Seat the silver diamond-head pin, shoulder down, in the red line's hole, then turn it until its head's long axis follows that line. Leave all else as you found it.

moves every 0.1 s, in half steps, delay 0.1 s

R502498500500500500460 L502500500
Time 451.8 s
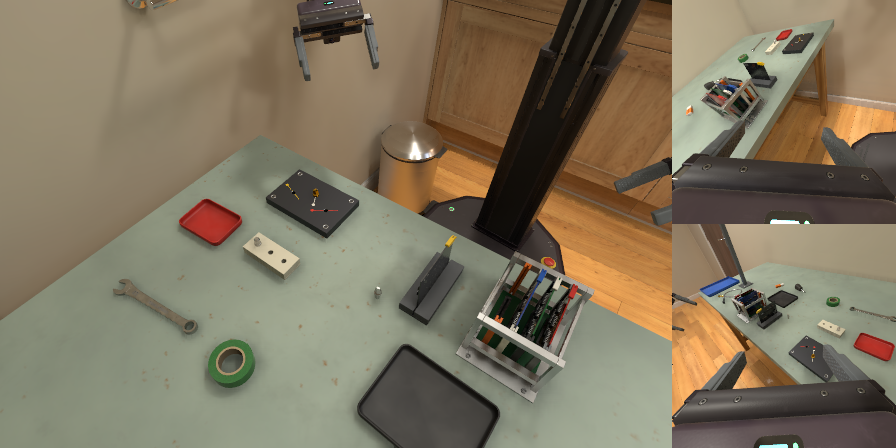C549 R499588411517548414402507484110e521515528 L610612353415552494518539590110e682549424

R505498488500498500460
R507496470500496500460
R509496446500494500500
R512496422502492502460
R514494409502490502460
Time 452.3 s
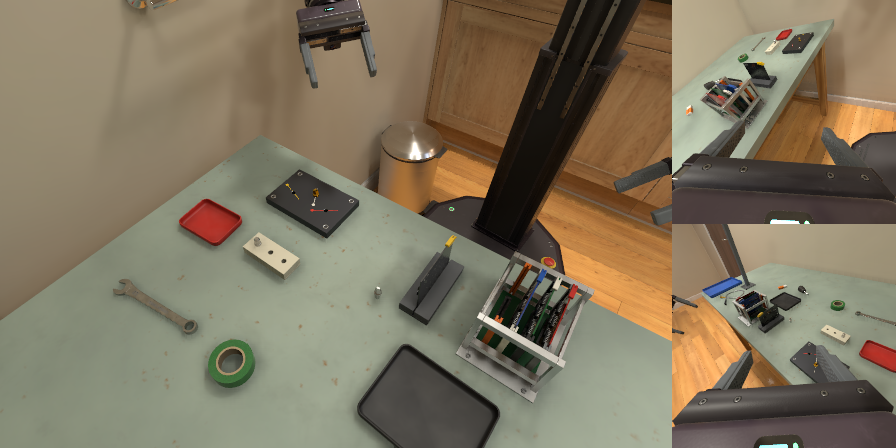C549 R501587402521548415402507480084e520520523 L610612353415552494518539590110e682549424

R514494407502488502460
R516494407502488502460
R516492407504490502470 L504498502
R514494409504490502500
R512494408504490504500
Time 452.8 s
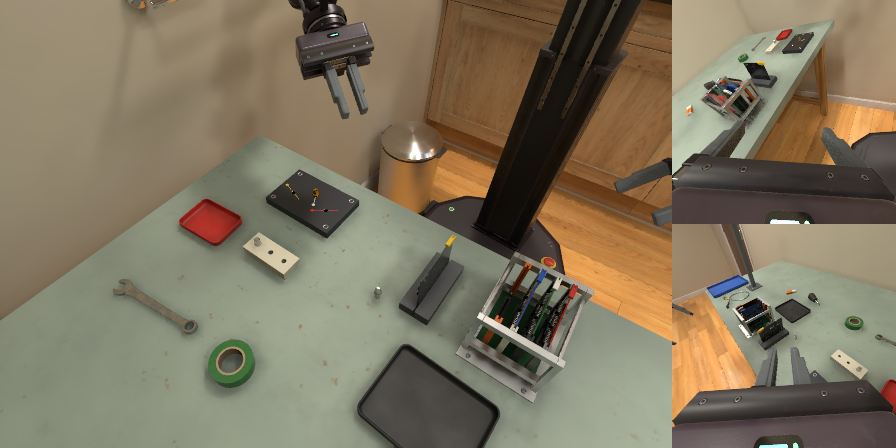C549 R504586375529551419405506470018e516531501 L610612353415552494518539590110e682549424

R514494407504490506500
R514494407506490506500
R512496408506490506500
R512496408506492506500
R512496412508492506500
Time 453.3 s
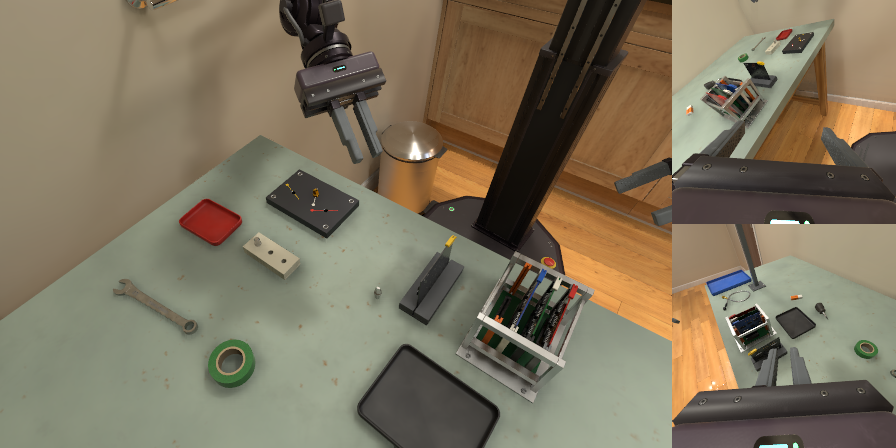C549 R507586349534556424408503460018e513530472 L610612353415552494518539590110e682549424

R512494420508492506500
R509494438506494506500
R506496458504496506500
R503496478
R500496494500500502500
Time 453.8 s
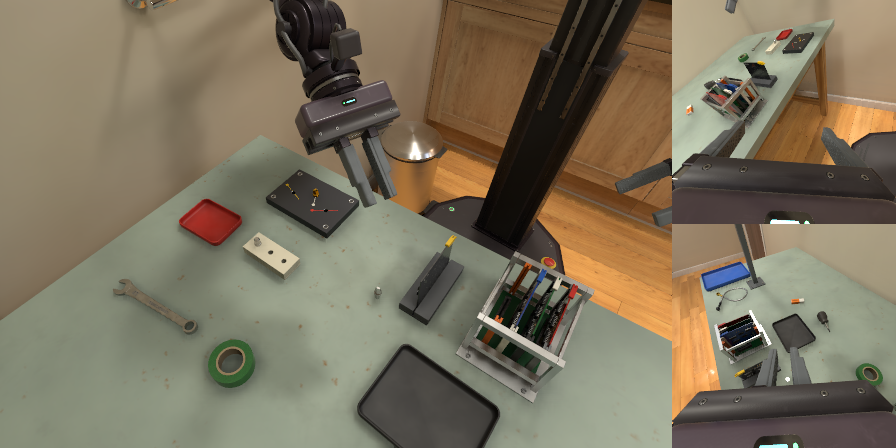C549 R510585330536562430411500455018e516521445 L610612353415552494518539590110e682549424

R500498504
hold
hold
hold
hold
R504498506
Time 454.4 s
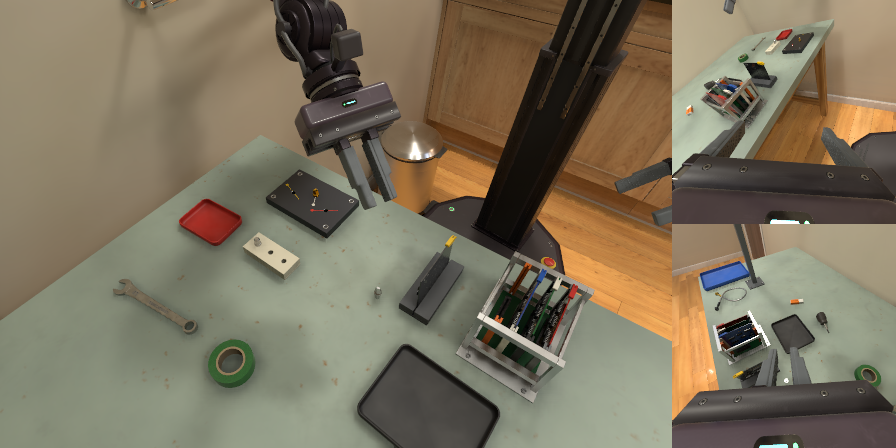C549 R509585330535562430411500455018e517520443 L610612353415552494518539590110e682549424

hold
hold
hold
L500500502
R504506502e500502494 L500506502e498510496
R502518502e500514494 L500518502e498522498
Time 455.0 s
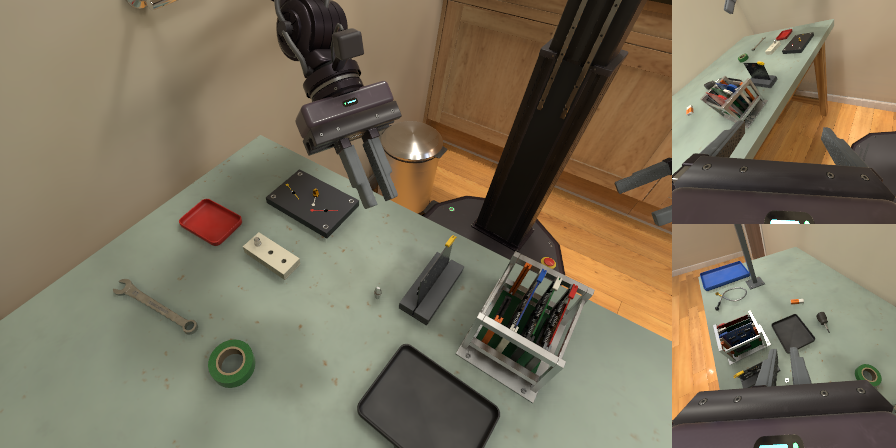C549 R510585330535562430411500455018e517520444 L610612353415552494518539590110e682549424

R500530504e500528494 L500532502e498534498
R502540504e502536492 L500542502e498540496
R502550504e507538488 L502550502e498542494
R502544502e506536490 L502544502e498542494
R502536502e502536494 L500538502e498540496
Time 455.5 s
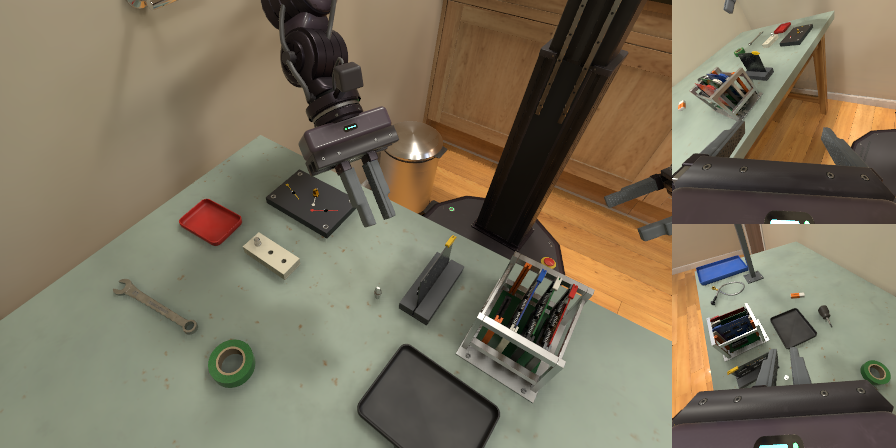C549 R510595330535562430411500455018e517528443 L610623353415552494518539590110e682558424

R502534504e502536494 L500538502e498540498
R502534506e502536494 L500534502e500540498
R502536504e502536494 L500534502e500540498
R500538502e502536494 L502538502e500540498
R502538502e502536492 L502542502e498542498
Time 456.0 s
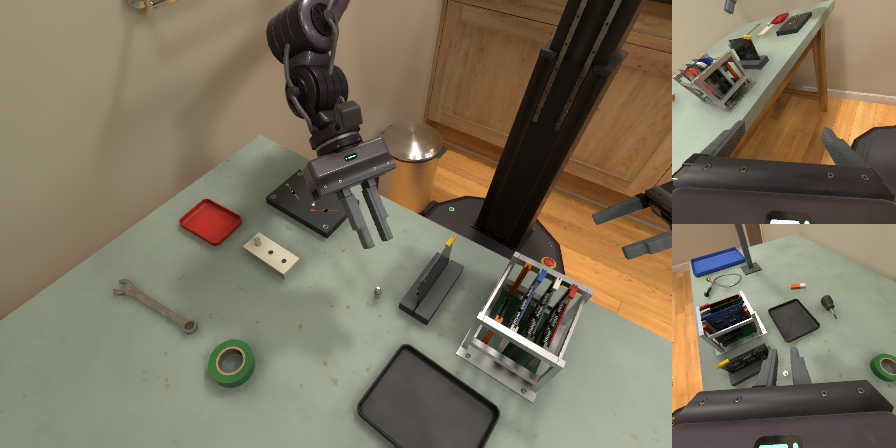C549 R510606330535562430411500455018e517539443 L610633353415552494518539590110e682569424

R502536502e502536494 L500538502e498542498
R502536504e500538496 L500536502e498542498
R500538504e502538496 L500538502e500542498
R500538504e502538494 L500538502e500542498
R502530502e500538498 L500532502e500540500
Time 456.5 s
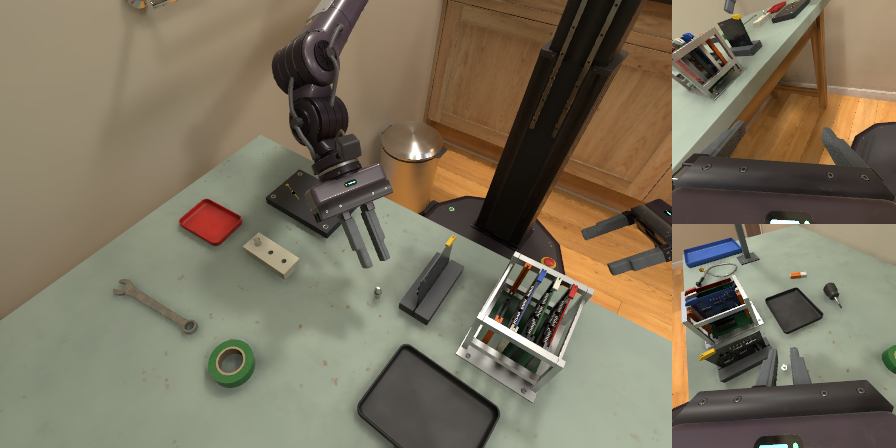C549 R510617330535562430411500455018e517551443 L610645353415552494518539590110e682580424

R502518502e498530500 L502520502e500534502
hold
hold
L500500502
hold
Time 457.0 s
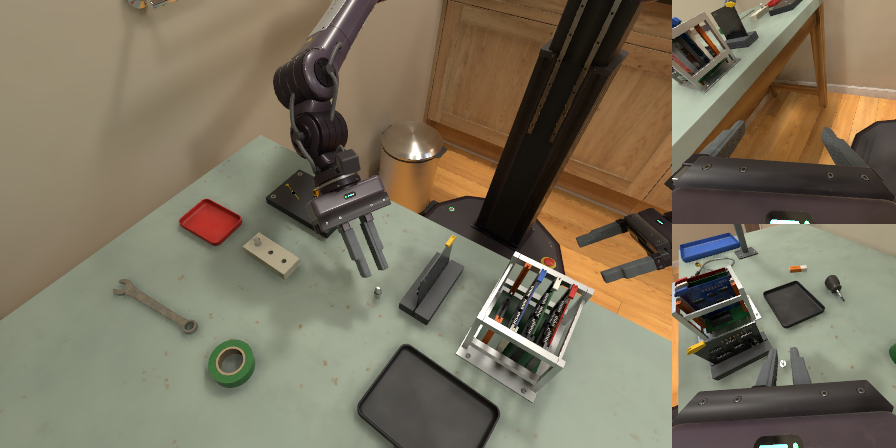C549 R510622330535562430411500455018e516557444 L610649353415552494518539590110e682587424

hold
R502500504
hold
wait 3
R506518502
R510536502
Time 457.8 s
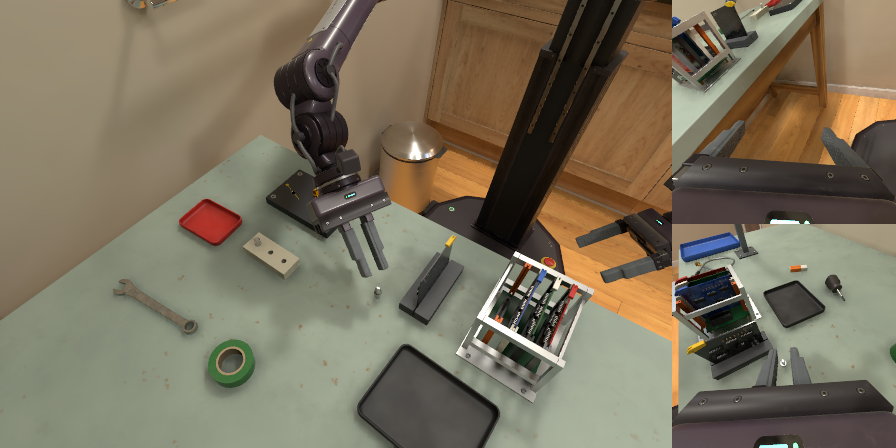C549 R510622330535562430411500455018e516557444 L610650353415552494518539590110e682587424

R510536500
R506528496
R506518496e513492477
R504510496e507492484
R502506500e507494486
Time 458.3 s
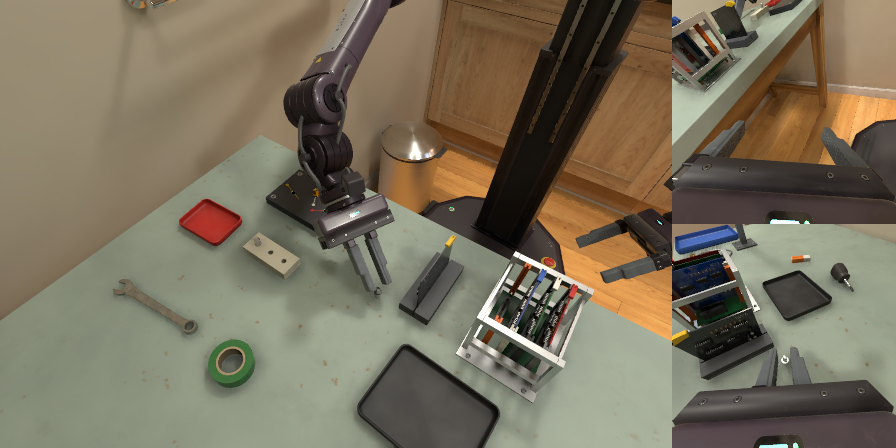C549 R512631329536562430411500455018e520557439 L610650353415552494518539590110e682587424

R502504502e507494488
hold
R502498502
hold
R502498504500500500483
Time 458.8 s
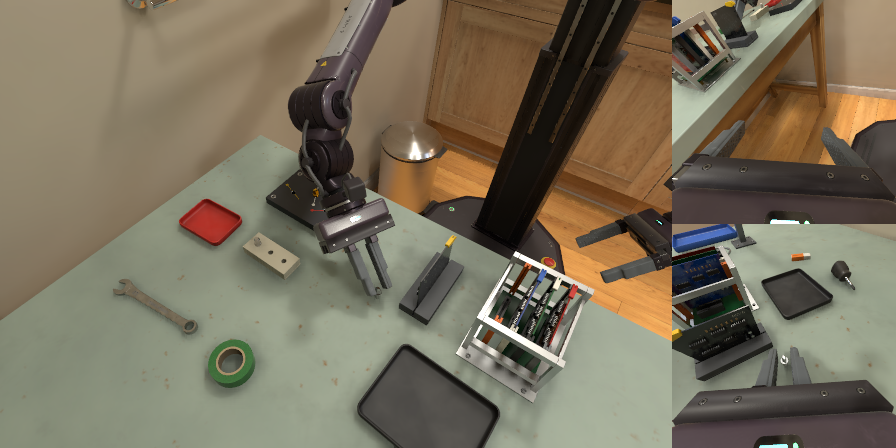C549 R512632328535562430411500455018e521556438 L610650353415552494518539590110e682587424

hold
hold
hold
hold
hold
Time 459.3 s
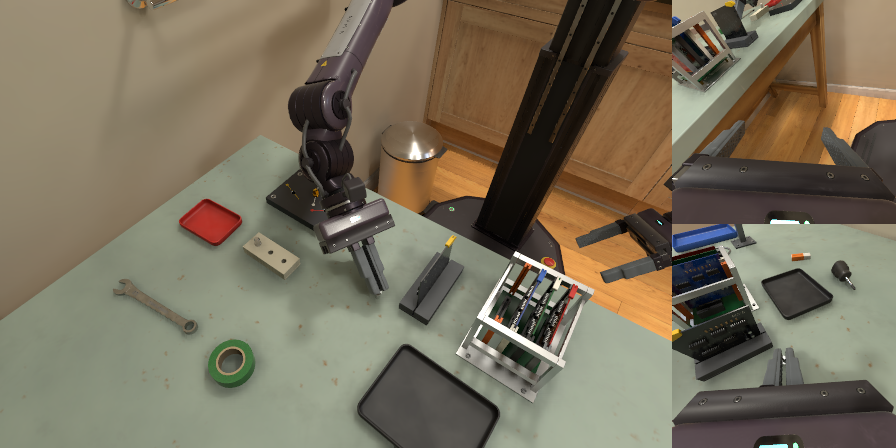C549 R512632328535562430411500455005e521556438 L610650353415552494518539590110e682587424

hold
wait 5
R502488504500502500500
R502478504500508500500
R498474504500520500500
R492470504498534500500
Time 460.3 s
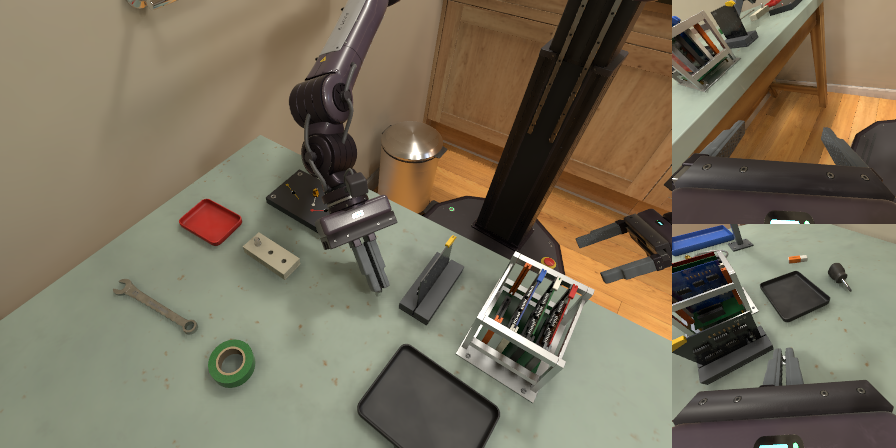C549 R512630328532562428409500459005e519558441 L610650353415552495518539590110e682587424

R488466507498546500500
R485464511498550500500
R483466517498552500500
R483470523500552500500
R481478529500552500500
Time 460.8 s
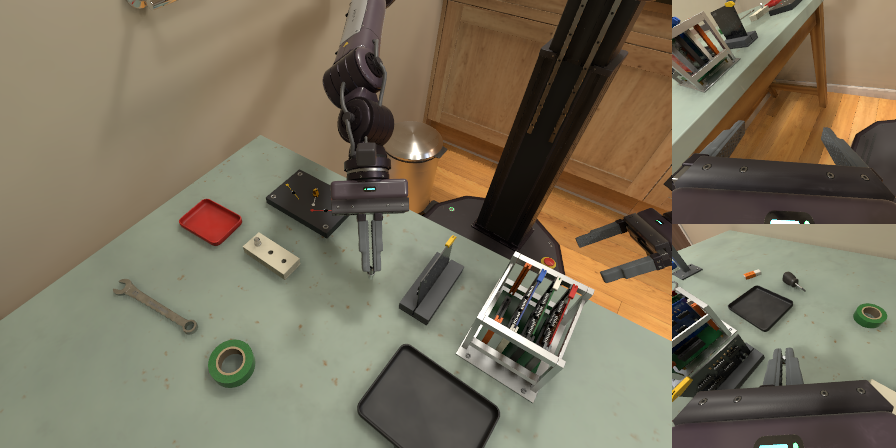C549 R508621331497562421400500504005e516568460 L610650353415552494518539590110e682587424

R478484533500552500500
R476490537500552500500
R478494539500552500500
R478498539500552502500e518518501
R480502539500552502500
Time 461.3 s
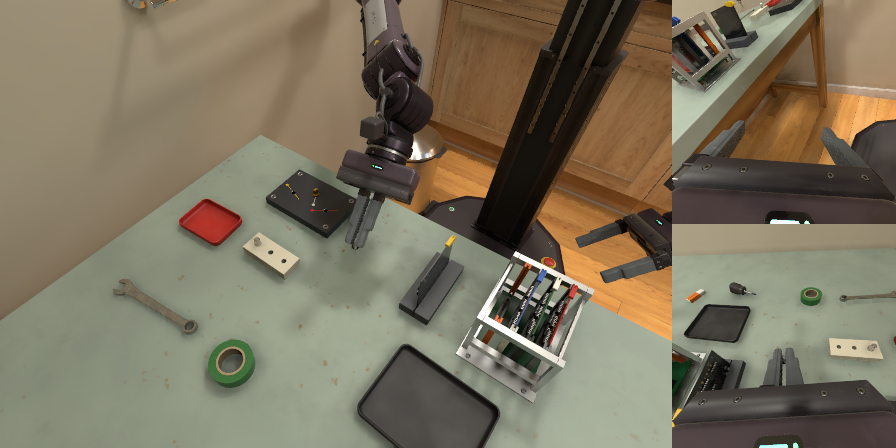C549 R501618341460562432414501551005e519573468 L610650353415552494518539590110e682587424

R480504541500554500500
R480504543500554500500
R480506543500552502500
R482508541502552502500
R482510541502552502500
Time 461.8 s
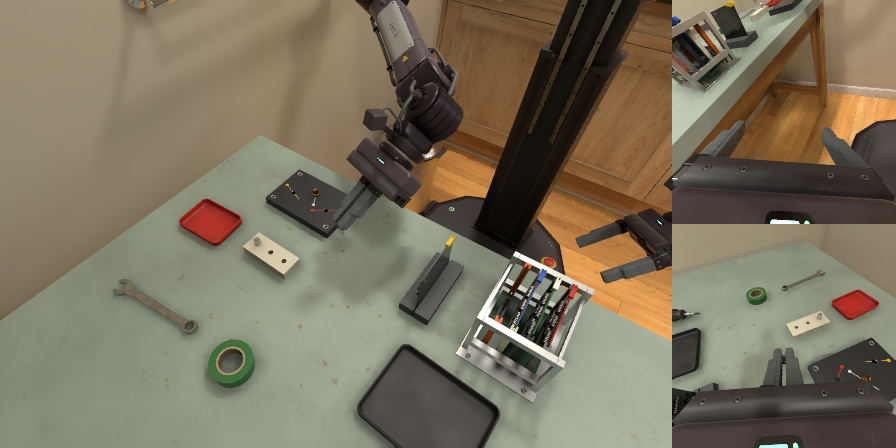C549 R496620353432562460450501587005e521574464 L610650353415552494518539590110e682587424

R484510541500552502500
R484512539500548500500
R488512533502542500500
R493508526502534500500
R495504518500524500500
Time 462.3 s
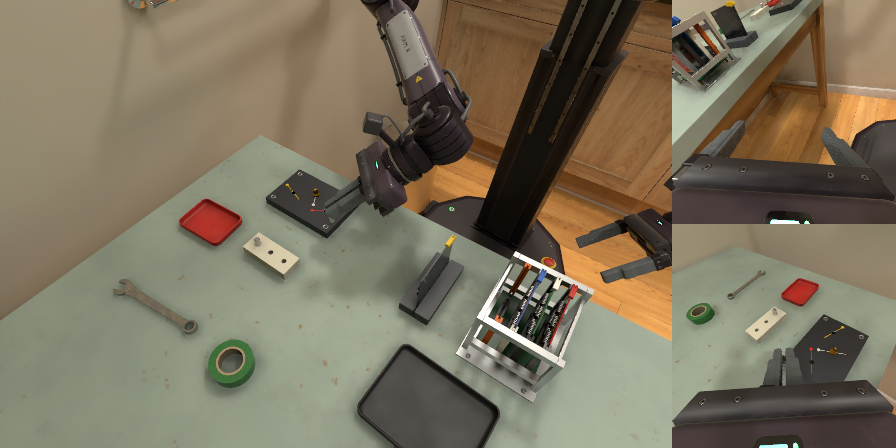C549 R492623362422562494493500600005e523571452 L610650353415552494518539590110e682587424

R497502512
hold
hold
hold
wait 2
R498500500
